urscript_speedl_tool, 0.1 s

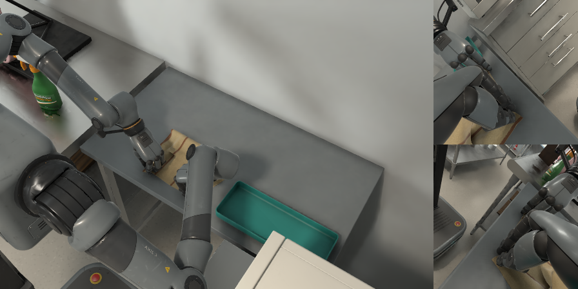R -86 1114 702, 1 100 -1, -88 1 47, 0, tips 16 37 125, 24 51 125, 6 50 125, -13 53 121. L -211 1114 792, 1 100 0, -72 1 69, 0, tips 16 -35 124, 24 -49 125, 6 -49 125, -13 -49 121. Base. Camera 1131, 0 78 62, 100 0 0

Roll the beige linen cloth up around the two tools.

speedl(in_tool([-0.004, 0.003, -0.013, 0.00, 0.00, 0.00]), a=5) # right
rq_move(255) # right
set_thumb([0.009, 0.036, -0.024]) # right
set_index([-0.002, -0.032, -0.021]) # right
set_middle([0.000, -0.001, -0.015]) # right
set_ring([0.001, -0.015, 0.001]) # right
speedl(in_tool([-0.007, 0.001, -0.012, 0.00, 0.00, 0.00]), a=5) # left
rq_move(255) # left
set_thumb([0.012, -0.127, -0.052]) # left
set_index([-0.005, 0.075, -0.036]) # left
set_middle([0.000, 0.042, -0.023]) # left
set_ring([0.000, 0.000, 0.000]) # left
set_base([0.000, 0.000, 0.00])
